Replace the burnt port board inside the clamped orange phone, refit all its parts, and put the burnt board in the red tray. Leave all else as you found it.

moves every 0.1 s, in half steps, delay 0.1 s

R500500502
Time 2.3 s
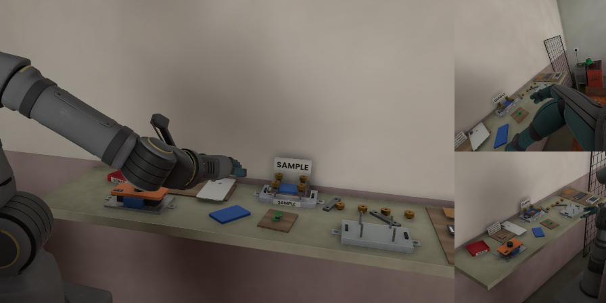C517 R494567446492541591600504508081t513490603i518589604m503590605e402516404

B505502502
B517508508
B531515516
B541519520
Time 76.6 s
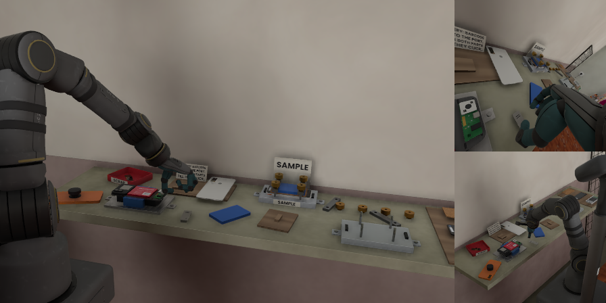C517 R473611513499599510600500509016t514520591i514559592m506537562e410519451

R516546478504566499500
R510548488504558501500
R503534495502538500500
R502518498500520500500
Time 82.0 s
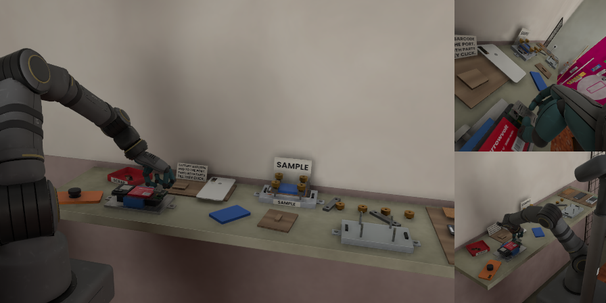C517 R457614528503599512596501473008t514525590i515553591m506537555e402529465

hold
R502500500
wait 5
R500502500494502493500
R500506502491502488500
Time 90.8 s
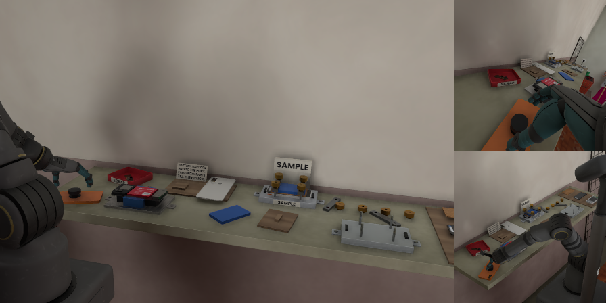C517 R396613536499587550600496508065t513499605i518574605m503579605e381527447

R502538510t499511500i500495500m500489500
R504528507t499505500i500496500m500495500
R503514503t500501500i500499500m500499500
R502506502t501507500i500494500m500499500
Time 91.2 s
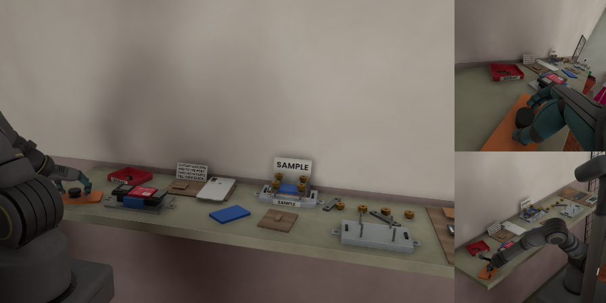C517 R396618537499587550599496509049t513508605i518569605m503570605e378530449

Rt500501500i500499500m500498500
Rt500506500i500496500m500497500
Rt500499500i500502500m500498500
hold
Rt500504500i500495500m500495500
Ri500495500
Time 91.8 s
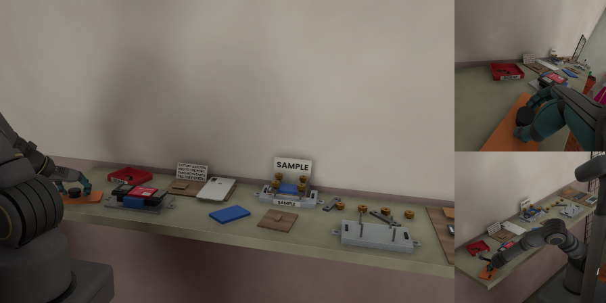C517 R396619537499587550599496509042t513512605i518566605m503568605e378530449

Ri500495500m500495500
Rt500504500i500495500m500495500
Rt500504500i500495500m500495500
Rt500499500i500495500m500495500
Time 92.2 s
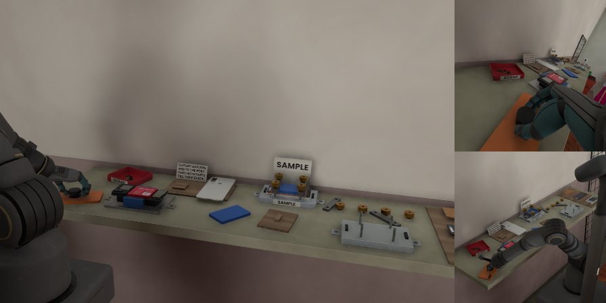C517 R396619537499587550599496509033t513516605i518560605m504562605e378530449

Ri500500499m500495500
Rm500495500
Ri500501500m500495500
Rm500495500
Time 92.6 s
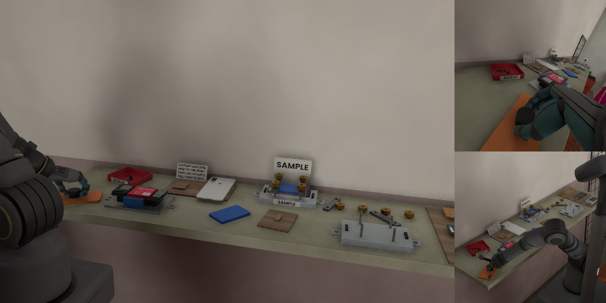C517 R396618537499587550599496509032t513514605i518560605m504557605e378530449

Ri500501501m500494500
Rt500503500i500499500m500499500
Rt500513498i500494499m500497499
Rt501523495i500488497m500495497
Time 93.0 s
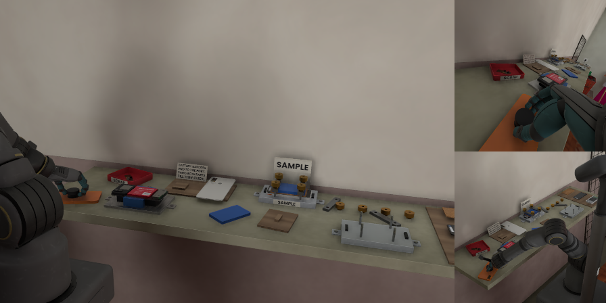C517 R396618537499587550599496509032t513513605i518560606m504555606e378530449

Rt502528492i500485495m500491496
Rt502525493
Rt501519495i499490497m500492497
Rt501518496
